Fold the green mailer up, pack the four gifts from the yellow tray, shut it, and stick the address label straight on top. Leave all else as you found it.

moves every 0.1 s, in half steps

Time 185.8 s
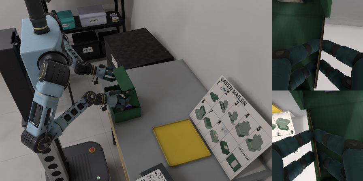C541 R486724484583538540463486592000t518488628i519500628m481502629r481490628e398697398 L469724534592537512483511598000t517511628i519498628m481494628r481506631e374691589

R517506507501506507500 L526504482486470501500e524548447
R517506507 L525504484488472500500
R513506505502504505500 L521506486492482502500
L512506491495492502500
hold
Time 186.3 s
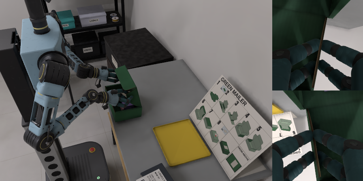C541 R487723485584539537466485593000t518488628i519500628m481502629r481490628e398699401 L472723532590537524468519593000t517510628i519498628m481493628r481506630e377699580

L505506496i500534468m500532475
L505506496501502503500
R503508499 L503508495
R494512494504498497500 L493512492502500496500
R484516491505498491500 L482516488503500490500
R477518487507498488500 L472520485505500487500
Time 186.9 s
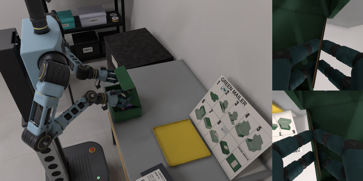C541 R486724484585536538465485592000t518488628i519500628m481502629r481490628e396698401 L471724531591534525467519593000t517510628i519498628m481493628r481505630e376699579

R474520488506498485500 L470520484506500485500
R477522492506498485500 L474522486507500483500
R480524496507498483500 L479524488508500482500
R481526497508498482500 L484526491508502482500
R483528498508496482500i500466468m500466470r500533477 L486526492509504480500
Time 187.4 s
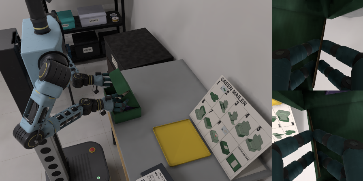C541 R482727482589521540462486591000t518488628i519500628m481502628r481490628e389695402 L466727529594519527469518593000t517510628i519498628m481493628r481505630e373700576

R486528497506496481500 L488526493509504480500
R488526498506496481500 L489528494508504482500i500535467m501532476r500461467
R489526499505496482500 L490526497508504482500
R490524497504494484500 L492526498509504484500
R492524498503494486500 L494526499509506487500
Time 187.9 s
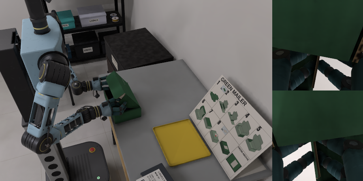C541 R480731481591502542458488590000t518488628i519500628m481502628r481490628e399697397 L463731529597500526474517595000t517510628i519498628m481493628r481505630e374701574

R492522498503494486500 L494524499508506489500
R495516502502496492500 L496518500507504492500
R496510503
hold
L501508498
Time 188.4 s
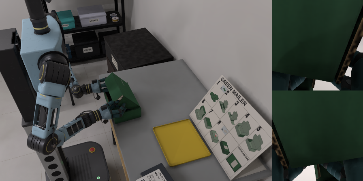C541 R479733481590494544456490589000t518488628i519500628m481502628r481490628e404698397 L462733529597491524477514596000t517510628i519498628m481493628r481505630e375702573

Rt501524486i500466467m500467471
Rt501519490i500472477m500473480r500526485
Rt500507498i500489494m500490495r500509496
R499504502t500499500i500501500m500501500r500499500 Lt501478487i501535466m501532476r501461467
R499504502t500497500i500503500m500503500r500497500
Rt500496499i500504499m500505500r500496500
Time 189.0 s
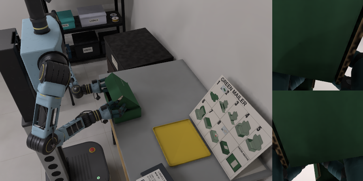C541 R479734481590495544456490589001t517485629i519503629m481504629r481487628e403698396 L462733529597491524477514596000t517510628i519498628m481493628r481505630e375702573

Rt500497500
Rt500498500
Rm500501500r500499500
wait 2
R501502498 Li501535465m501532477r501462468
hold
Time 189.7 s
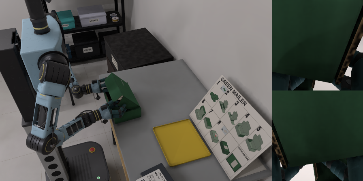C541 R479734481590496544456490589007t517482629i519505628m481507629r481483628e403698396 L462733529597491524477514596000t517510628i519498628m481493628r481505630e375702573

R502502496
hold
R497500496
R474502486t500501499r500502500
R447502471r500503500
